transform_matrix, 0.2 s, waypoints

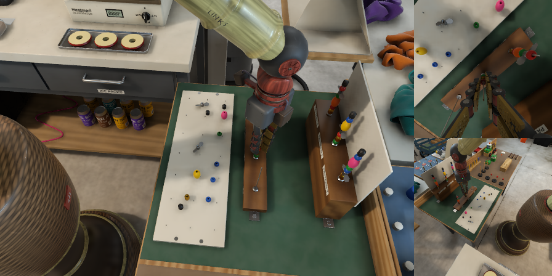R 697 5 70, 0 0 -100, 82 57 0, 11. Camera 514 -365 665, 9 57 -82, 99 -16 -1
matrix: -0.569 0.823 -0.002 0.697 0.823 0.569 0.000 0.005 0.001 -0.002 -1.000 0.070; gripper: 0.011

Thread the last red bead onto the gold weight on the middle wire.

matrix: -0.569 0.823 0.000 0.697 0.823 0.569 0.000 0.005 0.000 0.000 -1.000 0.068; gripper: 0.009
